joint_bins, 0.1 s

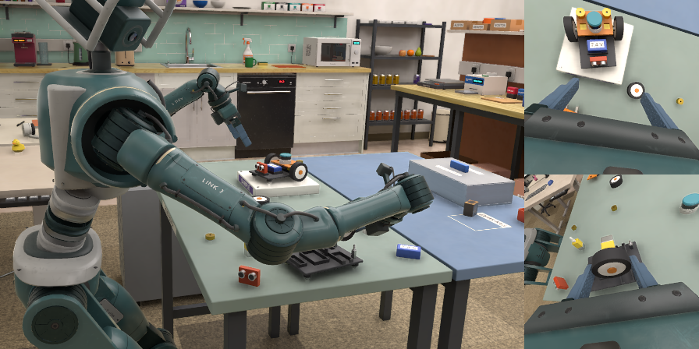R joints 55 36 -40 62 -72 101 -73, 514 -201 109, -25 78 -58, 97 17 -19, 62. L joints 23 63 0 118 -117 95 24, 458 397 187, 50 0 -87, -1 -100 0, 110. Torso joints 355. Base. Camera -38 -1202 535, 32 91 -27, 94 -33 3

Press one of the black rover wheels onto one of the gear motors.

128 128 128 128 128 128 128 118 128 128 128 128 128 128 128 255 128 129 126 128
